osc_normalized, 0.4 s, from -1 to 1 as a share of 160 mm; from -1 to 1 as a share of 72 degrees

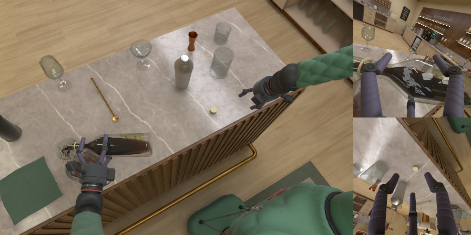R 521 -164 227, 30 4 -95, -93 21 -29, 63. L 616 408 270, 86 -50 0, -29 -50 82, 93. Camera 264 341 1047, 35 -23 -91, -48 -87 4

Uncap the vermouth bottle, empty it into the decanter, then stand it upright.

[0.000, 0.000, 0.000, 0.000, 0.000, 0.000, -0.24, 0.005, 0.007, 0.021, -0.023, 0.017, 0.000, -0.64]
